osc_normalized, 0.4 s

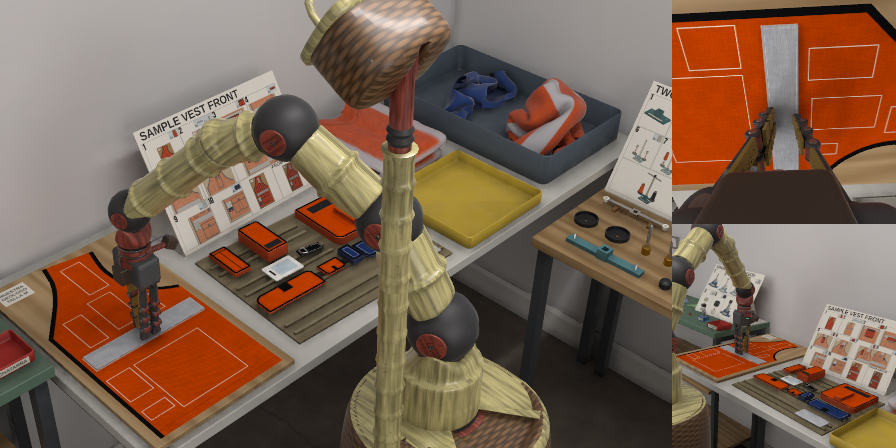R 598 264 42, 0 1 -100, 100 3 0, 28. Base. Camera -856 1086 1450, 60 -55 -58, -68 -74 1

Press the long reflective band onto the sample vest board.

[0.000, -0.001, -0.014, 0.000, 0.000, 0.000, 0.58, 0.000, 0.000, 0.000]
